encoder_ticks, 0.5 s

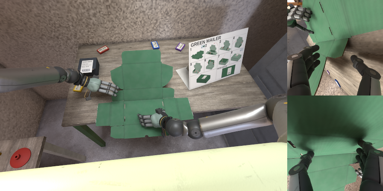R joints 48 47 -114 118 23 -49 -19, 425 -76 826, 61 34 -72, -39 91 11, 115, tips 0 -68 145, 23 67 147, 0 65 147, -23 65 147. L joints 80 35 -129 67 -7 48 29, 576 140 867, -8 -77 -63, 44 54 -72, 84, tips 0 52 145, 23 -50 147, 0 -49 147, -23 -49 147. Torso joints 828. Base. Head -6 58. Camera 120 -6 1540, 52 -5 -85, -10 -100 0
2597,2579,747,3386,2310,1492,1834,115,0,-68,145,23,67,147,0,65,147,-23,65,147,2954,2448,576,2806,1969,2592,2377,84,0,52,145,23,-50,147,0,-49,147,-23,-49,147,828,0,0,2048,1983,2712

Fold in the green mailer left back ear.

2591,2574,745,3367,2297,1511,1847,100,0,-54,148,23,50,150,0,65,147,-23,65,147,2921,2520,636,2956,1994,2451,2413,84,0,52,145,23,-50,147,0,-50,147,-23,-50,147,826,0,0,2048,1981,2712
